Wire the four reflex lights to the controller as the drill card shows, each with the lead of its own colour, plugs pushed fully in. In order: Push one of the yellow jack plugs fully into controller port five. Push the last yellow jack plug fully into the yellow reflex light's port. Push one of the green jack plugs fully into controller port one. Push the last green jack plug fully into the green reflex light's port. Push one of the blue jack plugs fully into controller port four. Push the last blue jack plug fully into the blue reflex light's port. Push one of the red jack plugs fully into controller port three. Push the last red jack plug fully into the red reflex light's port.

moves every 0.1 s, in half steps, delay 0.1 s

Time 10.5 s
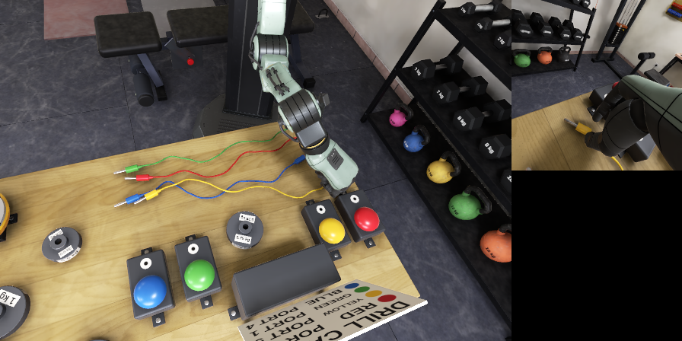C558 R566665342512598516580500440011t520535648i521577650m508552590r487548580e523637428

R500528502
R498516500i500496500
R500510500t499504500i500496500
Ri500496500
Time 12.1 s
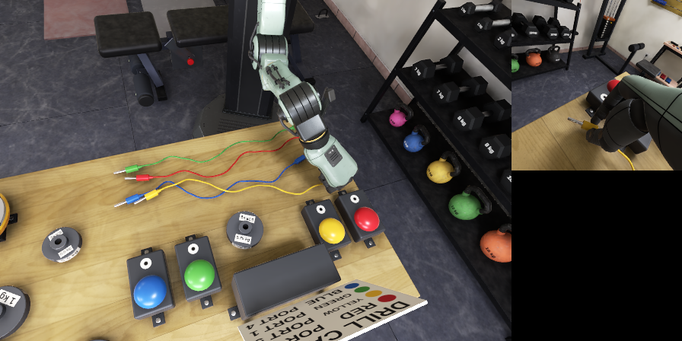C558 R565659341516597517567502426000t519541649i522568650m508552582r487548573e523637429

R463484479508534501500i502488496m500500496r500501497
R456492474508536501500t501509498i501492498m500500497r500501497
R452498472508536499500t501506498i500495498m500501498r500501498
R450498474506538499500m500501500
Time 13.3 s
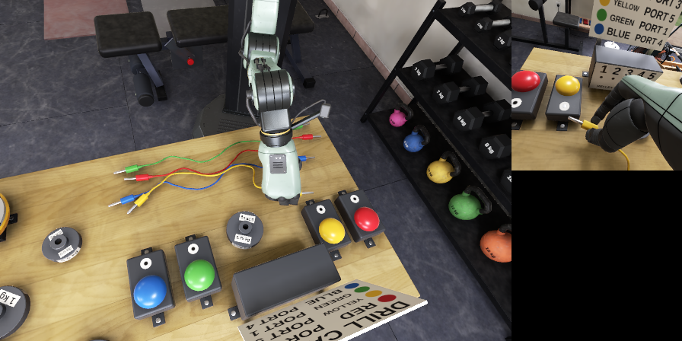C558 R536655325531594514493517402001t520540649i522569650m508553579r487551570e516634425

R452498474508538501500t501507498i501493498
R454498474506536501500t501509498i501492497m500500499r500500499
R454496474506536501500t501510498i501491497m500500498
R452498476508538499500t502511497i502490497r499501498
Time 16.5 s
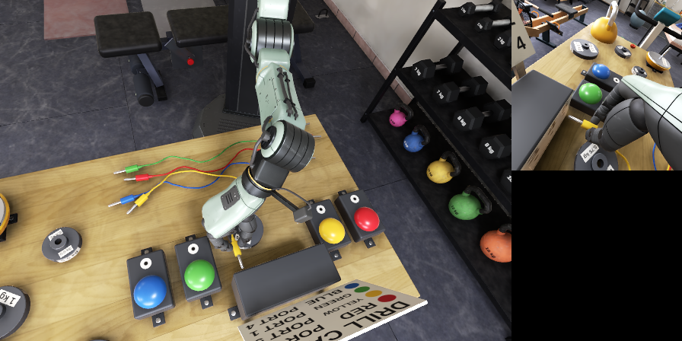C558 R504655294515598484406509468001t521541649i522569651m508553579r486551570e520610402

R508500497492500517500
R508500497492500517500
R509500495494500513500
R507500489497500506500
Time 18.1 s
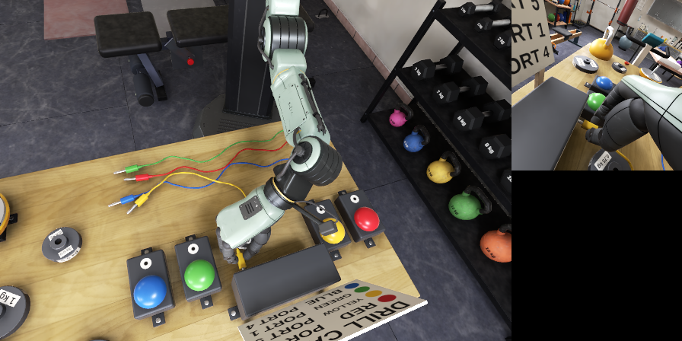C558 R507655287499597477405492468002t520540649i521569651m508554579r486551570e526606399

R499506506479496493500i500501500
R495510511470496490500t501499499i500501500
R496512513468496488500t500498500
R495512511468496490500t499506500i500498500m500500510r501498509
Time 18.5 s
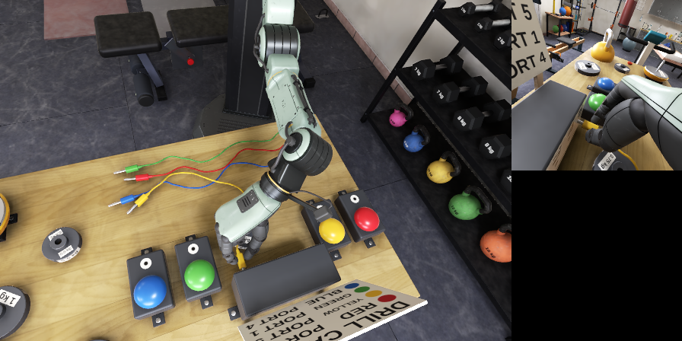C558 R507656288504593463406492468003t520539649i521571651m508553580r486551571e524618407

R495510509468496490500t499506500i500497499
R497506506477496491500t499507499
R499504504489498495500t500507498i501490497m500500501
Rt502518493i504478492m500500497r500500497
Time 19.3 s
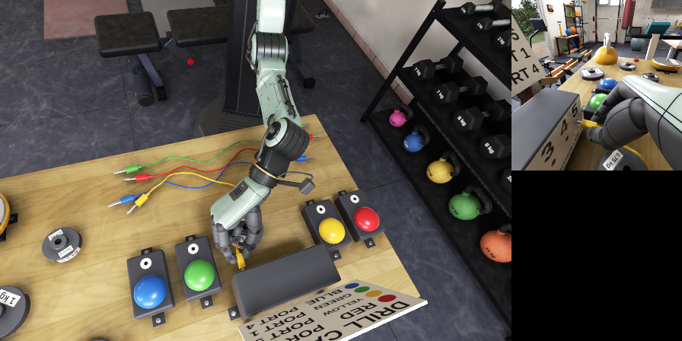C558 R507657288513581443406492466000t520543648i522569651m508552586r487549576e521630419

R508496487m500500496r500500497
R510498485m500500496r500500497
R512498482t504530487m500500496r500501497
R511496480m500500496r500501497
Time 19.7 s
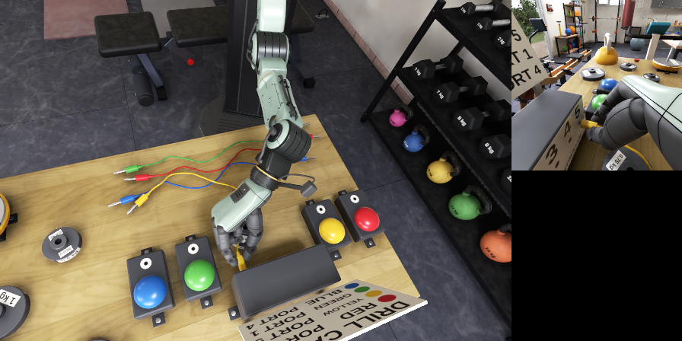C558 R508657287513582444406492467000t519543648i522570651m508552580r487549572e522628417

R511498480
R510498483m500501498r499501498
hold
hold
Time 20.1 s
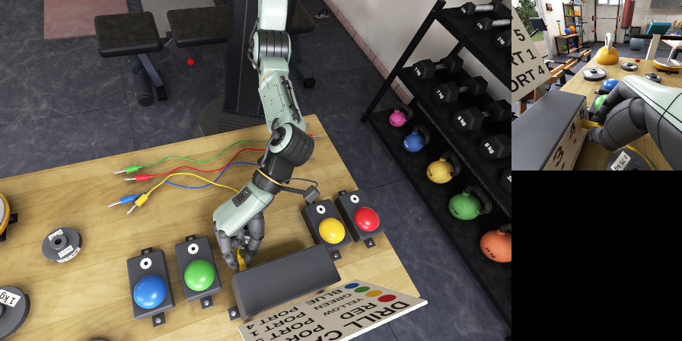C558 R508657285512582444406492467000t518544648i522570651m508553577r487550569e522626415

Rm500501499r500501499
hold
R509498489
R507498493
R505498495t503515495i503483494
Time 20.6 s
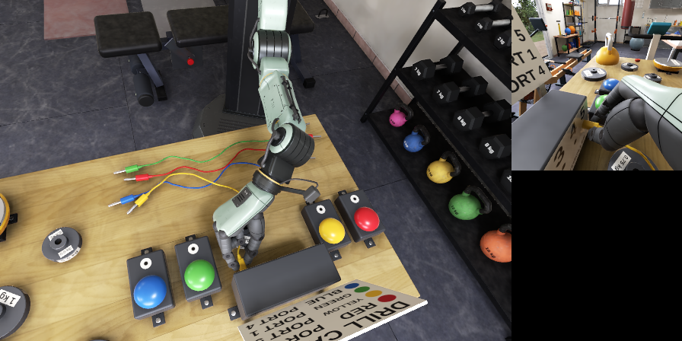C558 R508657285512582444406492467000t517544648i522570651m508554576r486551568e522626415

R504498499t499500500i500499500
R504498499t500499500i499500500
Ri500500499
R502488502500496502500t500499500i500499499
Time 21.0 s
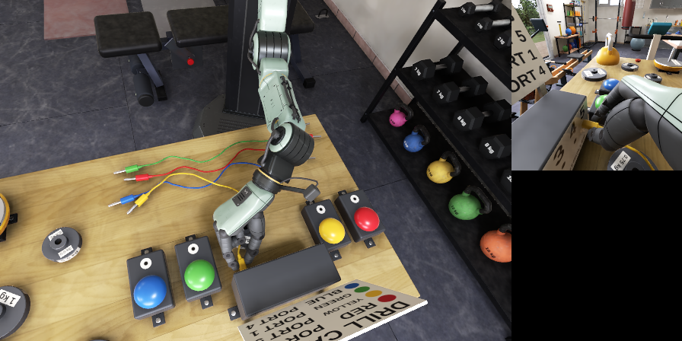C558 R509657285513582444406492467002t517542648i521572651m508554576r486551568e522627416

R501468510501490508500t500499500i501499499
R496454517502482512500t500497500i500501500
R490450519504476516500t500494500i499506500m500498503r500499503
R482456518504474518500t501494500m500499505r500498507
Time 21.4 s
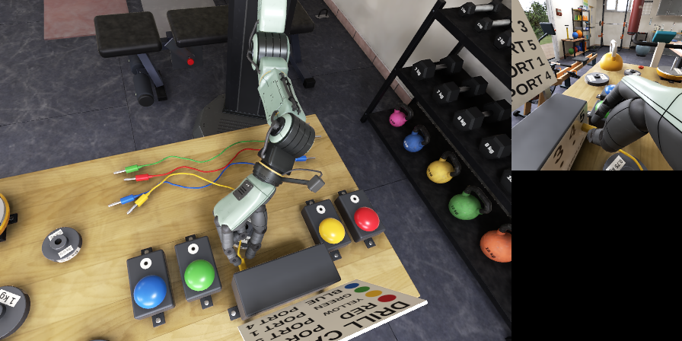C558 R509651287513583445410487459003t517541648i522572650m508554576r486551568e521629418

R472470518505472520500t502495500m500499509r500497508
R464482517505470520500m500500508r500498508
R462490517505470520500m500500504
R462494517505470520500m499500503r500500503
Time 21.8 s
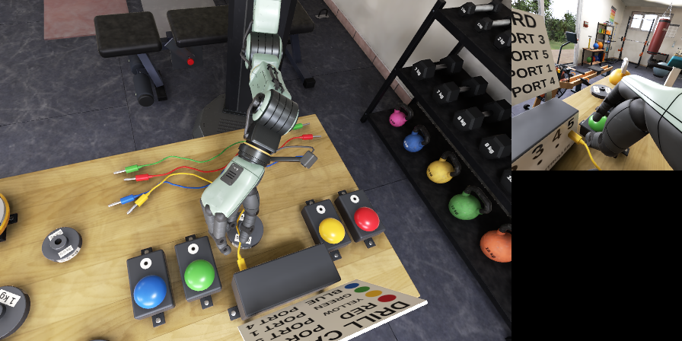C558 R503643292511586451423476441011t519535648i520578651m509552584r486548576e517632422

R460494517505470520500m499500503
R460496517505470522500
R460496517505468522500m500500503r500500501
R460496517505468520500
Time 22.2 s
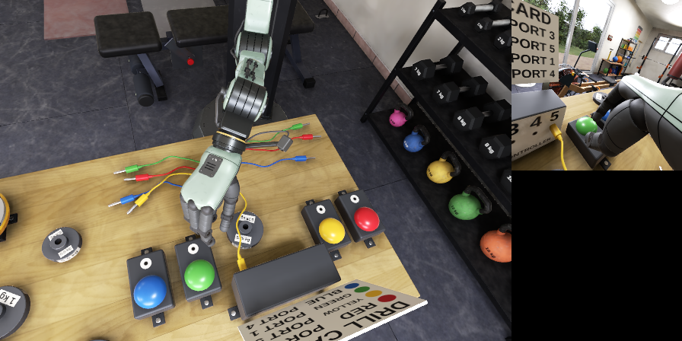C558 R493642296507590457447467422012t519535648i520578651m508552588r486548579e509635426

R460496517505470520500
R462500517505470520500
R462502517505470520500
R460504517505470520500
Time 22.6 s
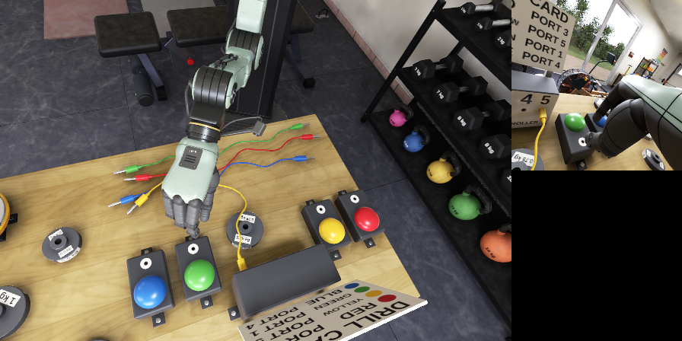C558 R485642300503592461469464412012t519535648i520578651m508552589r486548580e504635427

R460506517505470522500
R462508517505470522500
R462508517505470520500
R462510517505470520500
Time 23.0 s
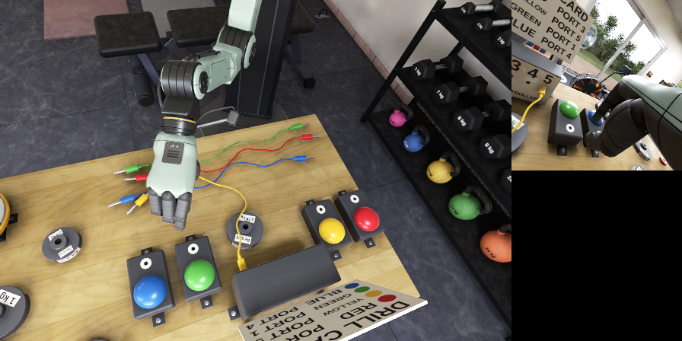C558 R476643304497593465496465407012t519535648i520578651m508552589r486548580e498635428

R460512517505470520500
R460514519507470521500
R462516519507470521500
R462518517505470520500
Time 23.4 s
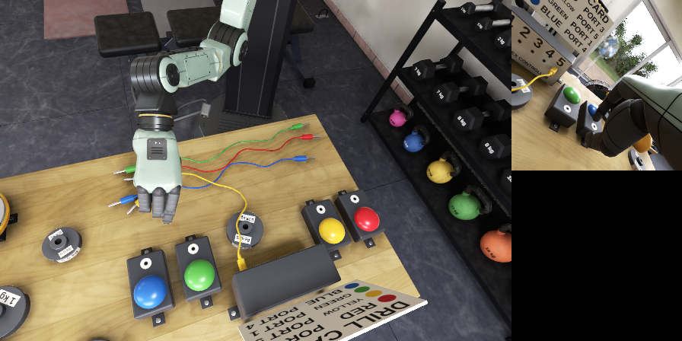C558 R466646309489594467527471408012t519535648i520578651m508552589r486548580e490632427

R462520517505470520500
R462522519505470520500
R462522519507470521500
R462520519507470521500
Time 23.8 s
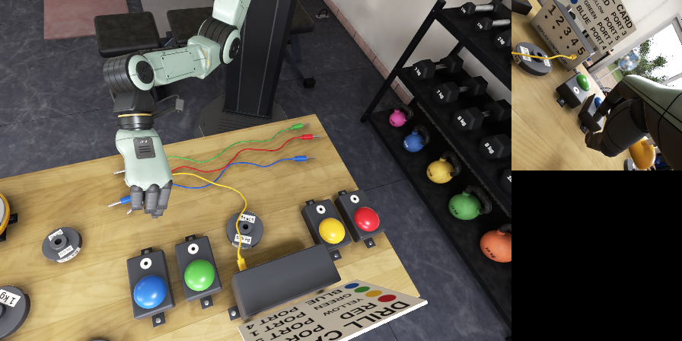C558 R457651313482593467552480417012t519535648i520578651m508552589r486548580e485629426

R462522519505470520500
R462522519505470520500
R464520517505472520500
R470516514504478516500
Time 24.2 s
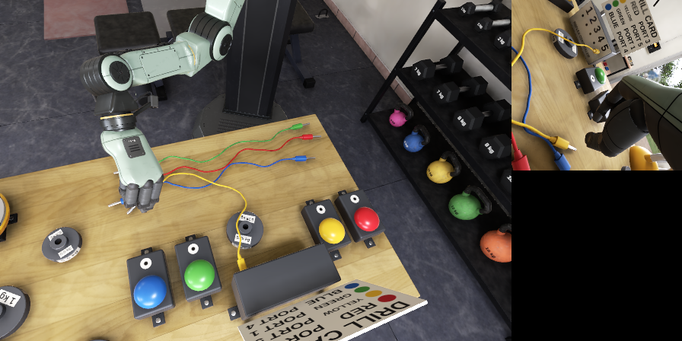C558 R448656317475590465572493431012t519535648i520578651m508552589r486548580e480626425

R479512511504484512500
R489506506503490508500
R494504503
hold
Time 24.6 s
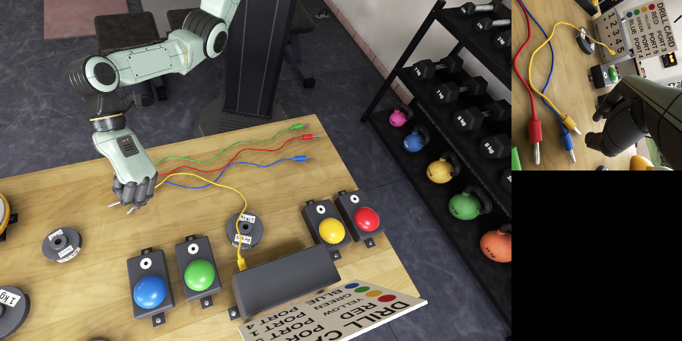C558 R444658319472589464579500439012t519535648i520578651m508552589r486548580e478625425

R500500500500500500500
hold
hold
R493516491500494500500t500502501i500497500
R488534483500490500500t501502500i501495499r500500499
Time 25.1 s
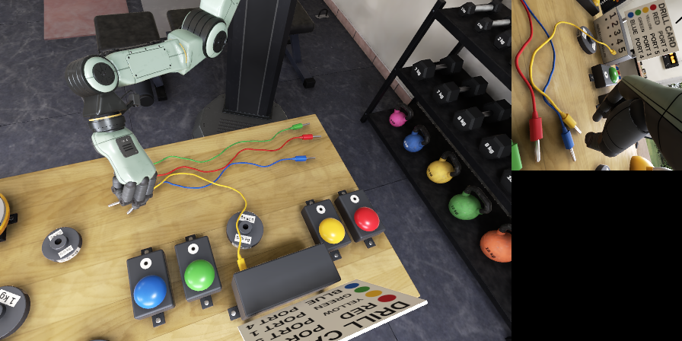C558 R444659318472589464580500440012t519535648i520578651m508552589r486548580e477623424

R488536485t501506499i501491498m500500497r500501497
R495532493500496500500t500501500i500499500m500501500r501500500
R502526502m500500501r500500501
R507520509
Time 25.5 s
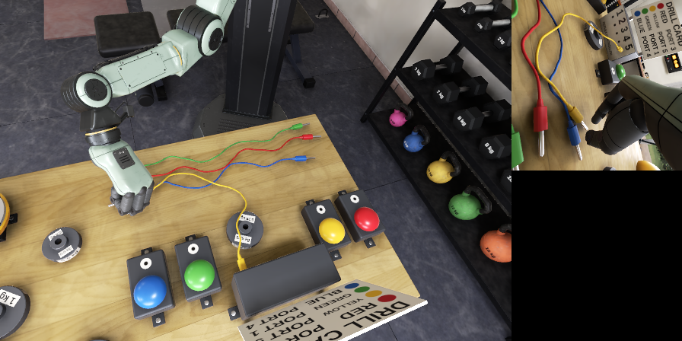C558 R442666316474589463583500444006t520538648i521573650m508553588r487548579e475621422

R512512517
R515506522t500502500i500498500
R518504526t500505500i501494500
R516504526t500505500
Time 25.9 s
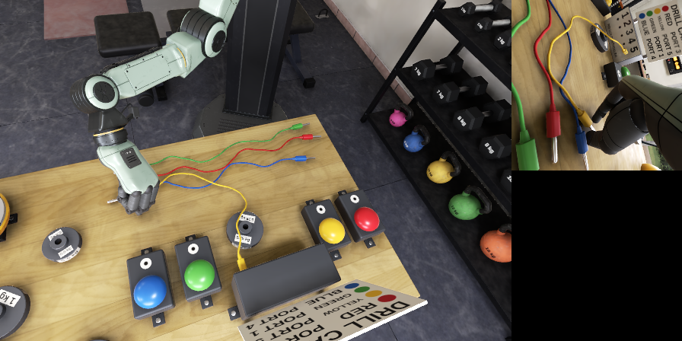C558 R444669319474589462583500444007t519537649i521574650m508552590r486548580e477625425

R510506515t500505500i501494500
R503506506t500501499i500497499
Rt501506498i501493498m500500498r500500499
Rt502510497i502489496m500499496r500500496
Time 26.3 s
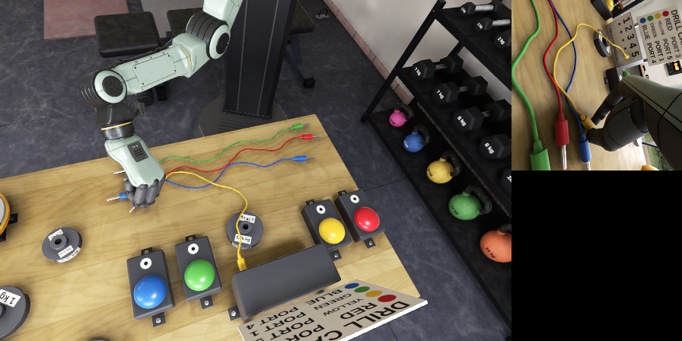C558 R446668322474589462583500444002t519541649i521570651m508552590r486548580e479628429

Rt502511497i502488496
Rt501511497i502487496m500500496r500500496
Rm500500496r500500497
Rm500500496r500500497
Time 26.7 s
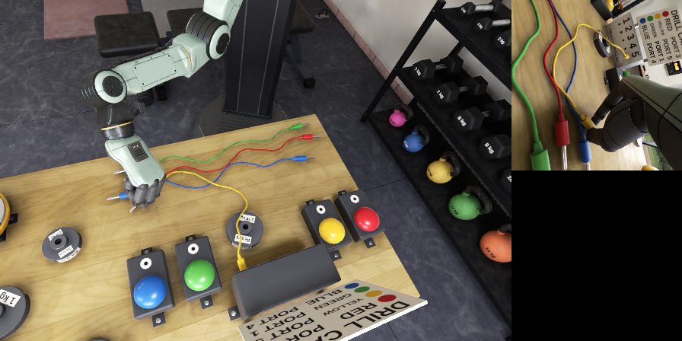C558 R446669322474589462583500444000t519542648i521569650m508552586r486548575e479628428

Rt501508498i501491497m500500498
R500502500t500503499i500497499m500500501r500500501
Rt500499500i500501500m500500503r500500502
R500500502m500500502
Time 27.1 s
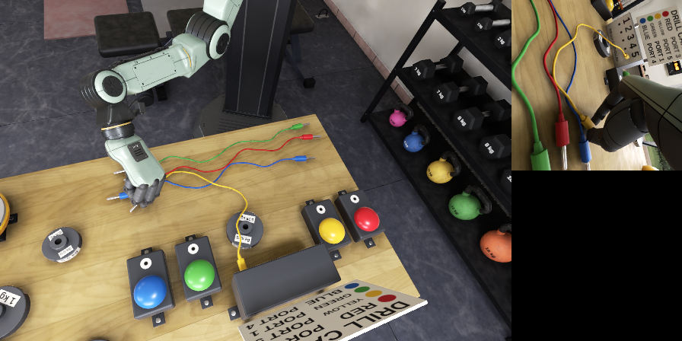C558 R446668322474589462583500444000t519542648i521569651m508552583r486548573e479628428

R503500504i500501500
R505500507t500499500i500501500
R505500509t500497500i499503500
R505502509t501494500i499507500m500500502r500500502
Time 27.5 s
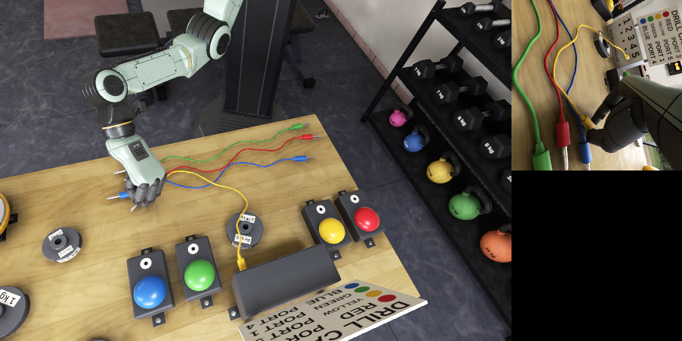C558 R447668324474589463583500444003t519540649i521571651m508552585r486548575e480630430

R505504507t501502500i500497500m500501505r500500505
R503504504t501505500i501494500
hold
R500506500t500505500i501492499
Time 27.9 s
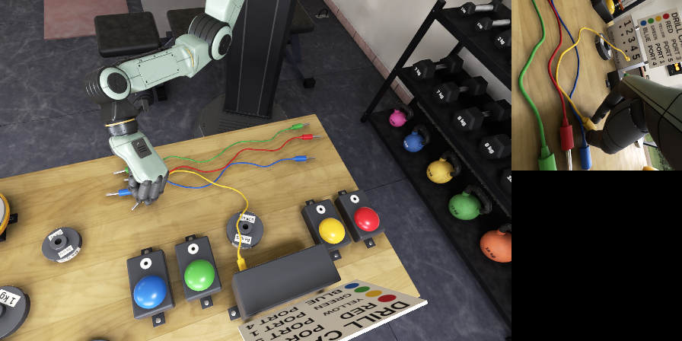C558 R448668325474589462583500444004t520539649i521572651m508552589r486548579e481631430

Rt500502499i501494498
Rt501506498i502490497m500500498r500500498
Rt501511496i502487495m500499496r500500496
Rt501512496i502486495
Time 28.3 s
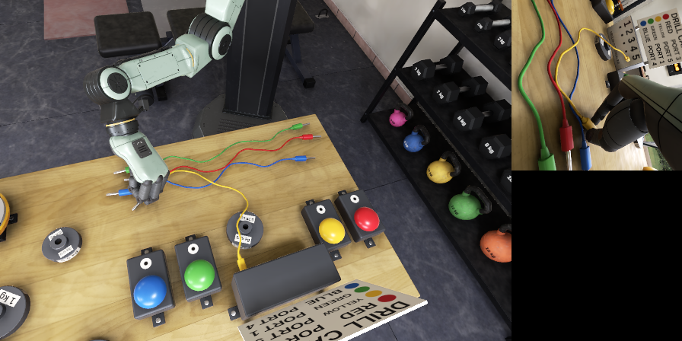C558 R448668325475589462583500444001t520541649i521569651m508553589r486548579e481631430

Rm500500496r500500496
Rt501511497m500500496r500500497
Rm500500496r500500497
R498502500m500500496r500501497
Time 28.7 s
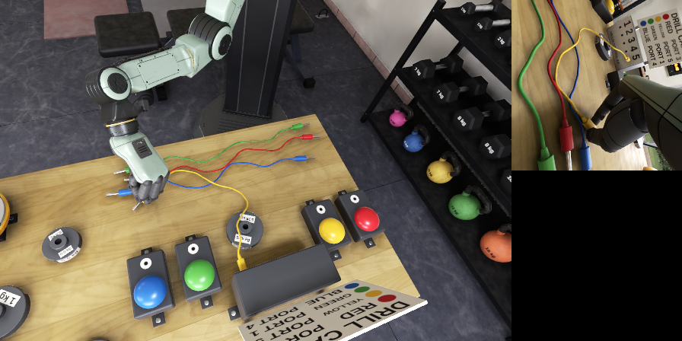C558 R448668325475589462583500444000t520542648i521569651m508552583r486549574e481631430

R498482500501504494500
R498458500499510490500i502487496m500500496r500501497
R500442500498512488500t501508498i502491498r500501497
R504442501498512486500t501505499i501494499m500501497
